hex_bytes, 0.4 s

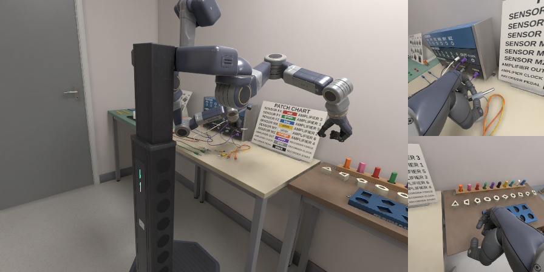R 510 247 829, -20 90 39, 98 17 12, 11, tips 17 29 106, 17 66 107, 6 43 74, -10 40 66, -22 39 60. L 250 370 1306, 40 90 17, 5 16 -99, 1, tips 18 -35 106, 18 -58 107, 6 -45 62, -10 -43 55, -22 -42 50. Base. Camera 496, 2 30 95, 100 -6 0

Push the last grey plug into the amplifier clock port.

800800800800800800E2F80080080080080080080080080080080080080080080070255A7529DC741500FF480B7FB7FA80A80A7F780080080F8037F4801800800800800800800
